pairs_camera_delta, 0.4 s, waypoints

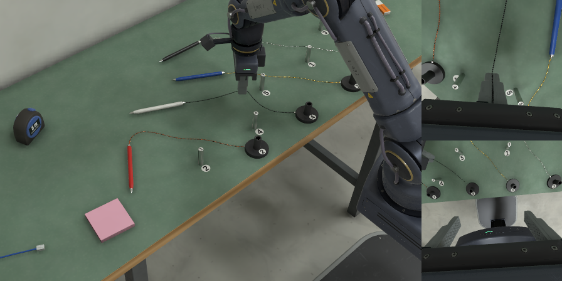R 305 -278 1270, -2 67 74, 75 -48 45, 110. L 75 -125 1404, -2 67 74, -4 -74 67, 1. Camera 1028, 2 -67 -74

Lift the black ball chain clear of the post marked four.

R: position x=+0 y=+0 z=+0 rotation rx=+0.0 ry=-0.1 rz=+0.0 | L: position x=+3 y=-6 z=-6 rotation rx=+0.1 ry=-3.4 rz=-3.9 grip=-1
